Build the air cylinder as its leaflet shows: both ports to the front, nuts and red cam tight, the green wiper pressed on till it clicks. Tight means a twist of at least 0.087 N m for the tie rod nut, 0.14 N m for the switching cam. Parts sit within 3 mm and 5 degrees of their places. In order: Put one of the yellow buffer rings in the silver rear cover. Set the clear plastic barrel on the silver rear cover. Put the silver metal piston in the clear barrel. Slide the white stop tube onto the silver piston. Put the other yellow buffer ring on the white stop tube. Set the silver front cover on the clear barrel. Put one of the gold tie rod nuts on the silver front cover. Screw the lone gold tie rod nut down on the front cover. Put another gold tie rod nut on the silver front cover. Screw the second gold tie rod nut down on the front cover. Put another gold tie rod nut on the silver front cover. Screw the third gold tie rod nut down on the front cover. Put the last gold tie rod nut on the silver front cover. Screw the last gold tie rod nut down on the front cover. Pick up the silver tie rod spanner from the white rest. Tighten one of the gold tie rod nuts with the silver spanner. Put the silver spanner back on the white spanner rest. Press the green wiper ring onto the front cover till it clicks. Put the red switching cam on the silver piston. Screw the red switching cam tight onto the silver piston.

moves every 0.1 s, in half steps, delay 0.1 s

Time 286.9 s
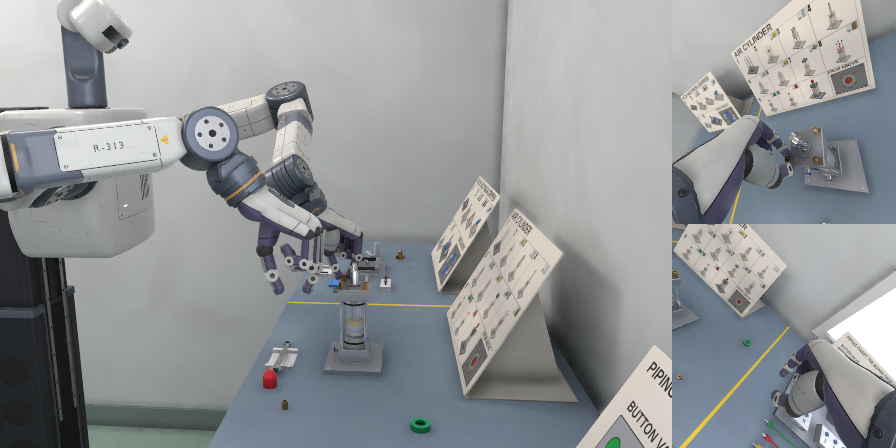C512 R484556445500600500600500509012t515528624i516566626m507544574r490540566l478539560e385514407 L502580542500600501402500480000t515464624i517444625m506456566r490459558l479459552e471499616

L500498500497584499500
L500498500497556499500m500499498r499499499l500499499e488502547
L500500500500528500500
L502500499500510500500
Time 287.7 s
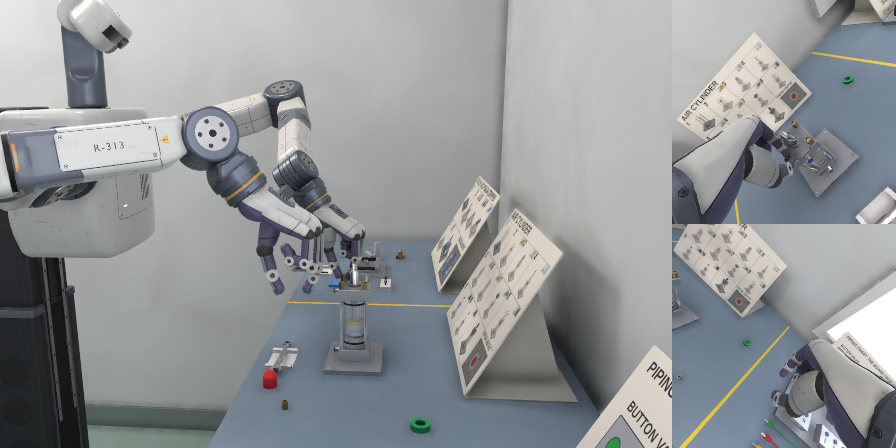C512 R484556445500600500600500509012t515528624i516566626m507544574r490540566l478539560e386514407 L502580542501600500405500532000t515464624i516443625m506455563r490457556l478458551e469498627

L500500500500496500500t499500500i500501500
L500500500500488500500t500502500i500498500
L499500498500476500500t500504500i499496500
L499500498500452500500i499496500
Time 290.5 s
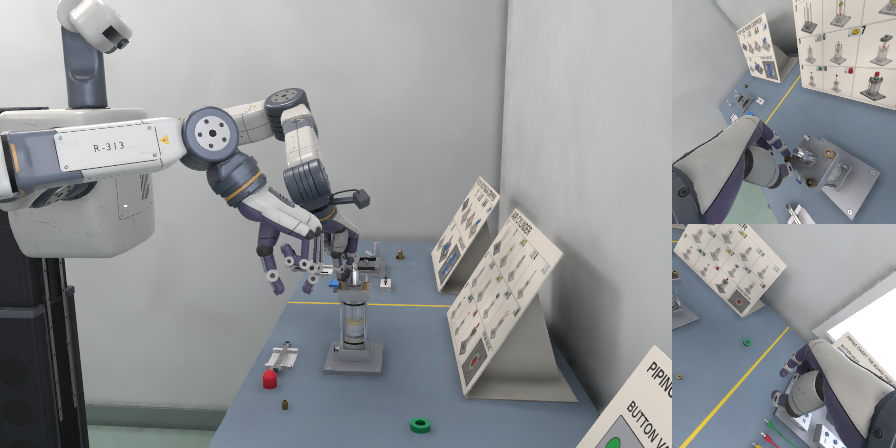C512 R484556445500600500600500509012t515528624i516566626m507544574r490540566l478539560e386514407 L502580542500600500441500419000t515464624i516444625m506456570r490460561l479461555e473503598

L500498500500612500500e490478590
L500498500500612500500t501490497m500500497r500499497l500499498
L500498500498612501500e482488596
L500498500498598501500m500500497l500499498
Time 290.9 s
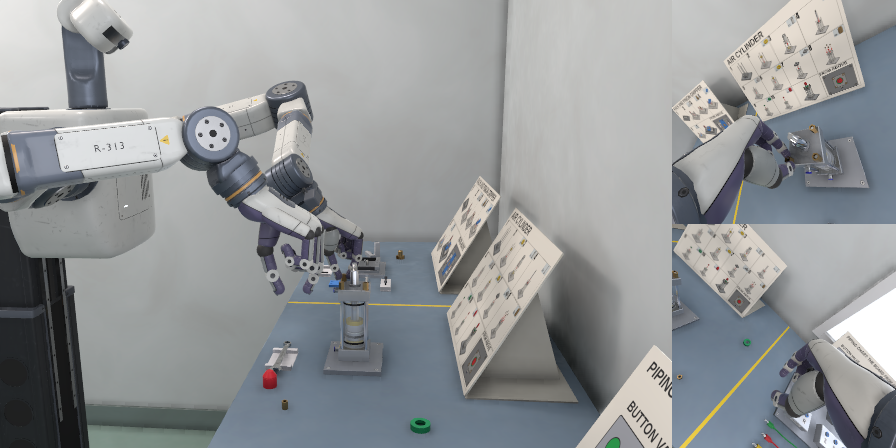C512 R484556445500600500600500509012t515528624i516566626m507544574r490540566l478539560e386514407 L502580542500600501402500480000t516464624i516444625m507456566r490460558l479460553e472499614

L500498500500572500500
L499498498499540498500t500495498i501505498m500500499
Lt499500500i500501500m500500501l500500501
L499500498498492501500t500502500i500498500
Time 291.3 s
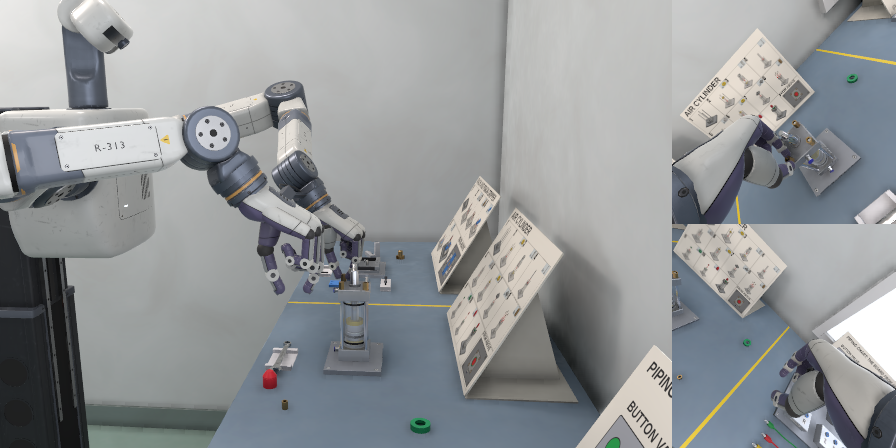C512 R484556445500600500600500509012t515528624i516566626m507544574r490540566l478539560e386514407 L502580542501600501405500531000t516465624i516443625m507456564r490459557l479459551e469499627

L500500500498476501500t500504500i500497500e504496481
L500500500498450501500t500504500i499496500m500500501
L502500499500422500500
L501500497501400502500i499497500m500500502r500501502l500500502e518506411
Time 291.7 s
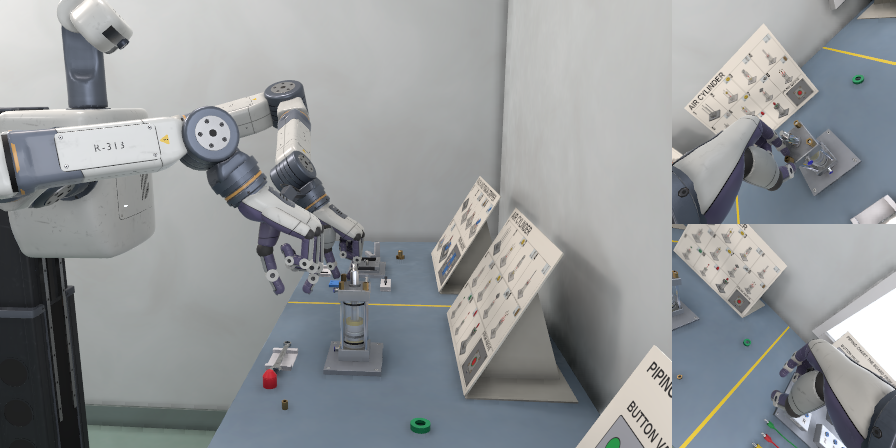C512 R484556446500600500600500509012t515528624i516566626m507544574r490540566l478539560e386514407 L502580542500600499401500511006t515469624i516439626m507456565r490459557l478459552e470499620

L501502497501388502500m500499504r500501506l500500503
L500500500501386502500t500501500m500500504l500501503e511514401
L498502501503388501500i500499500m500499504l500500503
L501500502503388501500m500500502r500500502
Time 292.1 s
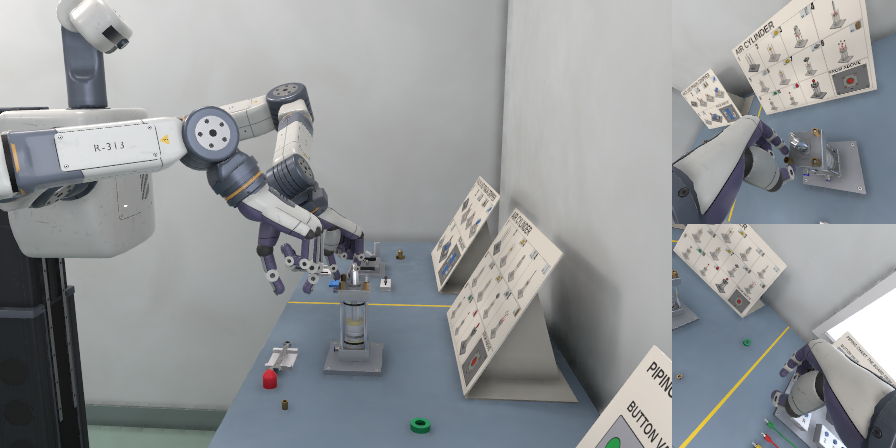C512 R484556445500600500600500508012t515528624i516566626m507544574r490540566l478539560e386514407 L502580542500600499417499444008t515470624i515437626m507456569r491460562l478460555e473502603

L498502501503386501500m499500502r500500502l500500502e504536426
L500500500501386502500m499500502r500500503l501501503
L498500501500388500500e498526443
L498502501500404500500m500500502
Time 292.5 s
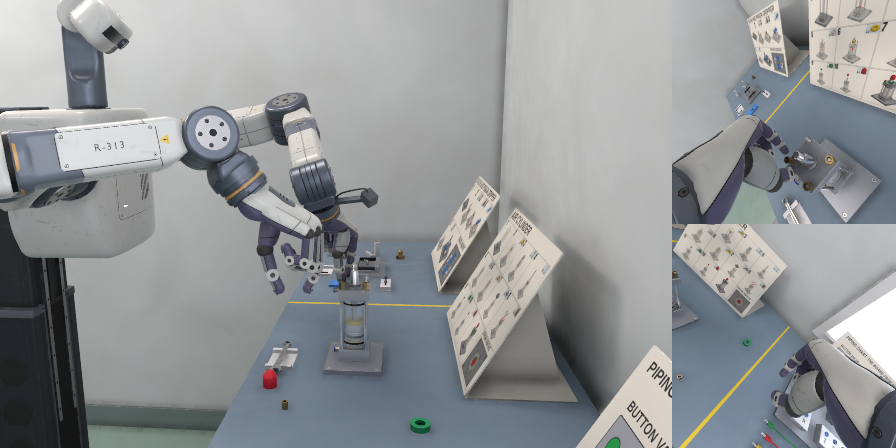C512 R484556445500600500600500509012t515528624i516566626m507544574r490540566l478539560e386514407 L502580542500600500477500403009t515470624i515436626m506456572r491460565l479460559e473508591

L498500501502430499500e502536477
L497500499501458502500t500496500i501505500m500501502e501524487
L500500500501478502500m500501501e496492486
L500500500500492500500t500496500i500506500e493468486
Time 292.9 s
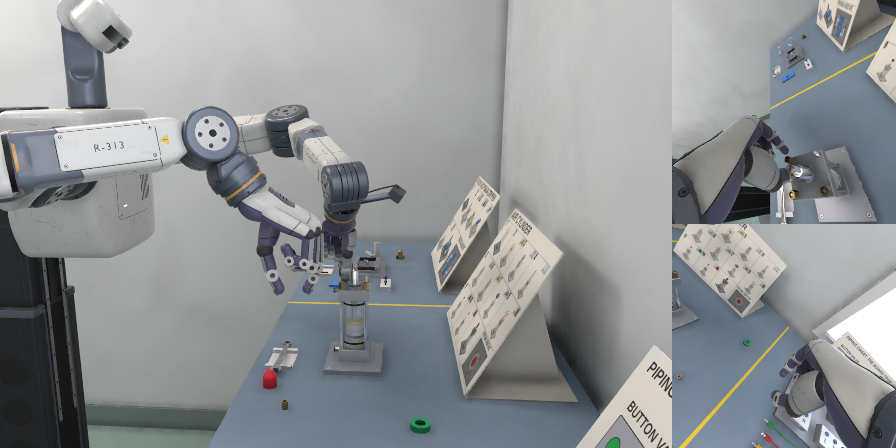C512 R484556446500600500600500509012t515528624i516566626m507544574r490540566l478539560e386514407 L502580542500600500520500402006t515468624i516439626m506456574r491460566l479461560e473511587

L500500500499500498500t500497500e497480495
L500500500500512500500t500497500e500498507
L501500502500524500500i501504498
L501500502500550500500t500494498i501509497m500500498r500499498l500500498
